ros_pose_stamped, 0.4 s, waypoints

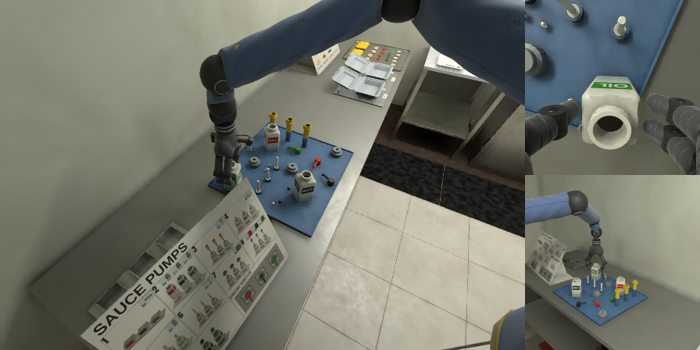R 882 -294 96, 0 -1 -100, -30 95 -1, 72, tips 0 -48 176, 15 46 178, -15 47 178. Base. Camera 479 161 729, 35 -58 -74, -85 -52 1
pose: {position: {x: 0.8819, y: -0.2944, z: 0.0965}, orientation: {x: 0.152, y: -0.988, z: 0.004, w: 0.003}}
gripper: {position: 0.0718}
thumb: {thumb_x: 0.0000, thumb_y: -0.0478, thumb_z: 0.1763}
index: {index_x: 0.0152, index_y: 0.0465, index_z: 0.1777}
middle: {middle_x: -0.0152, middle_y: 0.0465, middle_z: 0.1777}
base: {forward: 0.0000, left: 0.0000, turn_left: 0.000}

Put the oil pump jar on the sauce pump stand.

pose: {position: {x: 0.8822, y: -0.2952, z: 0.0956}, orientation: {x: 0.152, y: -0.988, z: 0.004, w: 0.003}}
gripper: {position: 0.0626}
thumb: {thumb_x: 0.0000, thumb_y: -0.0428, thumb_z: 0.1763}
index: {index_x: 0.0152, index_y: 0.0415, index_z: 0.1777}
middle: {middle_x: -0.0152, middle_y: 0.0415, middle_z: 0.1777}
base: {forward: 0.0000, left: 0.0001, turn_left: 0.000}
